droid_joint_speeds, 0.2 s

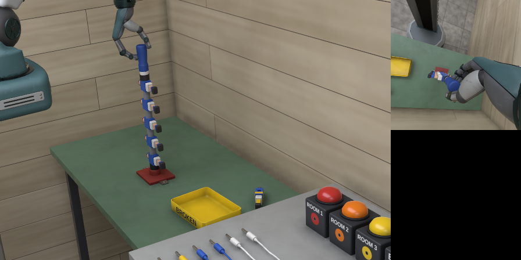R joints -33 40 90 51 -115, 536 263 1119, 50 -33 -80, -68 42 -60, 35, tips 15 22 124, 21 71 125, 3 72 126. Torso joints 832. Base. Camera -279 -1469 1600, 46 81 -37, 85 -52 -8

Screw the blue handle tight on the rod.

[0.03, 0.20, -0.36, 0.15, 2.05, 0.79, 0.000, 0.000, 0.000, 0.000, 0.000, 0.000, 0.000, 0.000, 0.000, 0.000, 0.000, 0.000, 0.00]
